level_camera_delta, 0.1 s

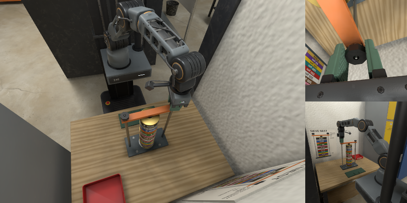R 117 449 305, 1 100 2, -12 -2 99, 29. Base. Camera 807, 6 82 57, 100 -8 0

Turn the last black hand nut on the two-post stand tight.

R500500499500502500515 B500500500
